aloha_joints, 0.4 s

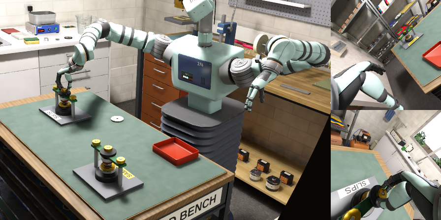R joints 103 66 -92 89 117 -123 162, 563 -344 138, 0 0 -100, 21 -98 0, 24, tips 13 22 104, 20 59 105, 5 58 105. L joints 72 126 -50 111 134 -74 33, 397 460 281, 0 0 -100, -100 0 0, 81, tips 13 10 103, 18 -89 104, 3 -90 105. Torso joints 240. Camera 1547 996 767, -72 -57 -40, -64 76 7
[1.263, 2.205, -0.874, 1.936, 2.331, -1.296, 0.584, 1.00, 0.013, 0.010, 0.103, 0.018, -0.089, 0.104, 0.003, -0.090, 0.105, 1.791, 1.160, -1.604, 1.554, 2.043, -2.153, 2.821, 0.30, 0.013, 0.022, 0.104, 0.020, 0.059, 0.105, 0.005, 0.058, 0.105, 0.240]

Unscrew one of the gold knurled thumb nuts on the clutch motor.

[1.261, 2.201, -0.874, 1.934, 2.329, -1.296, 0.584, 1.00, 0.013, 0.010, 0.103, 0.018, -0.089, 0.104, 0.003, -0.090, 0.105, 1.548, 1.399, -1.312, 1.800, 1.609, -1.607, 1.848, 0.07, 0.014, 0.035, 0.101, 0.019, 0.051, 0.104, 0.005, 0.052, 0.103, 0.240]
